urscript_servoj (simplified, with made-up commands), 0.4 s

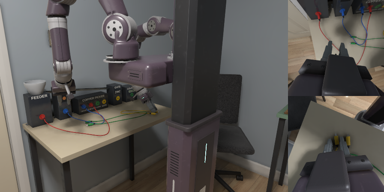R joints -1 79 12 91 146 -32 1, 297 -249 18, -47 -31 -83, -56 83 1, 26. L joints 31 21 61 99 -49 -36 -2, 394 275 164, 54 -19 -82, -33 -94 0, 27. Torso joints 799. Base. Camera -561 684 455, 69 -68 -26, -70 -71 0
right: servoj([-0.0255, 1.3738, 0.2175, 1.5830, 2.5521, -0.5664, 0.0186])
right: rq_move(183)
left: servoj([0.5418, 0.3635, 1.0638, 1.7353, -0.8558, -0.6280, -0.0314])
left: rq_move(183)
set_torso([0.799])
set_base([0.000, 0.000, 0.0000])

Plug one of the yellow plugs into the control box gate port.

right: servoj([-0.0225, 1.3762, 0.2176, 1.5810, 2.5543, -0.5584, 0.0121])
right: rq_move(254)
left: servoj([0.5412, 0.3631, 1.0623, 1.7361, -0.8569, -0.6269, -0.0293])
set_base([0.000, 0.000, 0.0001])
